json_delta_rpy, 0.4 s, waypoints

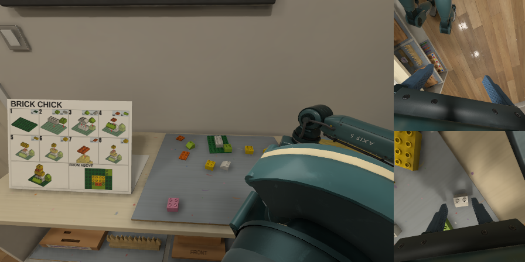R 94 -563 45, 0 1 -100, -97 -24 -1, 54. L 282 306 276, 0 0 -100, 0 100 0, 110. Base. Head -49 32. Camera 88 -67 446, 56 -64 -53, -75 -66 0

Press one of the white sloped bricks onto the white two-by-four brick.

{"right": {"position": {"x": -5.3, "y": -0.2, "z": -11.0}, "rotation": {"roll": 0.0, "pitch": 0.0, "yaw": -4.3}, "grip": 0.12}, "left": {"position": {"x": -0.2, "y": 0.1, "z": 0.5}}, "base": {"forward": -0.2, "left": -0.1, "turn_left": 0.0}}
